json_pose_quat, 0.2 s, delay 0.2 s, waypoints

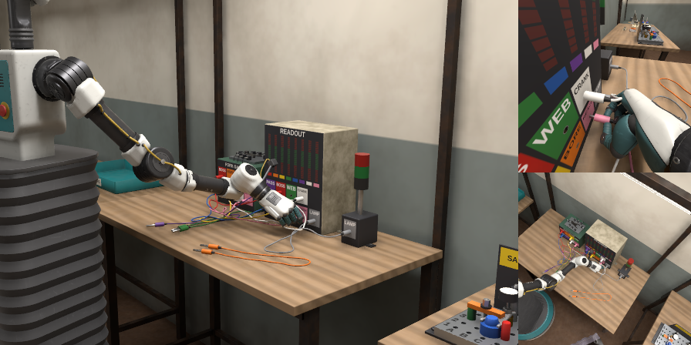R 547 -566 879, 55 -16 -82, -28 -96 0, 0, tips 12 37 103, 18 58 107, 6 45 63, -11 43 56, -22 42 51. Base. Camera -990 -1556 1435, 79 58 -21, 59 -80 0
{"arm": {"position": [0.547, -0.566, 0.879], "rotation": [0.043, 0.943, -0.135, 0.300], "gripper": 0.000, "thumb": [0.012, 0.037, 0.103], "index": [0.018, 0.058, 0.107], "middle": [0.006, 0.045, 0.063], "ring": [-0.011, 0.043, 0.056], "little": [-0.022, 0.042, 0.051]}, "base": [0.000, 0.000, 0.000]}

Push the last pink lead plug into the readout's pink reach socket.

{"arm": {"position": [0.564, -0.567, 0.883], "rotation": [0.040, 0.943, -0.127, 0.305], "thumb": [0.022, 0.060, 0.088], "index": [0.024, 0.032, 0.088], "middle": [0.006, 0.044, 0.063], "ring": [-0.011, 0.043, 0.055]}}
